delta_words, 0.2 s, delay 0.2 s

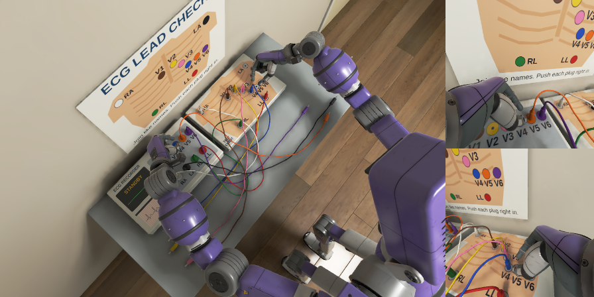R 114 976 548, -34 81 -47, -78 3 63, 6, tips 15 32 124, 17 62 126, 7 44 67, -10 41 60. L -168 965 315, 39 80 45, 75 0 -66, 3, tips 15 -34 124, 16 -60 125, 6 -44 66, -10 -42 58. Base. Camera 1054, -1 96 29, 100 1 0

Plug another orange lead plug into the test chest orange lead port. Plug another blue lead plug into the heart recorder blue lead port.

R right 2 up 3 away 3 tipaway 0 open 1t500500500i500500500m499500505r500499506 L left 2 up 3 near 2 tipaway 0 open 3t500502501i500500501m500500507r500502507 B500500500
